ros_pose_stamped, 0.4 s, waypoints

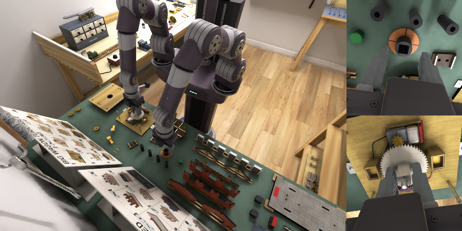R 353 -148 819, 1 0 -100, 0 -100 0, 25. L 436 105 822, -1 0 -100, 1 -100 0, 47. Base. Camera 731 349 1508, -52 -36 -77, -58 82 1
right_pose: {position: {x: 0.3526, y: -0.1485, z: 0.8189}, orientation: {x: -1.000, y: 0.000, z: -0.004, w: 0.002}}
right_gripper: {position: 0.0250}
left_pose: {position: {x: 0.4357, y: 0.1052, z: 0.8223}, orientation: {x: 1.000, y: 0.003, z: -0.005, w: 0.001}}
left_gripper: {position: 0.0468}
base: {forward: 0.0000, left: 0.0000, turn_left: 0.000}

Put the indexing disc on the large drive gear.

right_pose: {position: {x: 0.3532, y: -0.1485, z: 0.8262}, orientation: {x: -1.000, y: 0.000, z: -0.003, w: 0.002}}
right_gripper: {position: 0.0300}
left_pose: {position: {x: 0.4341, y: 0.1064, z: 0.7875}, orientation: {x: 1.000, y: 0.004, z: -0.006, w: 0.001}}
base: {forward: 0.0001, left: -0.0002, turn_left: 0.000}
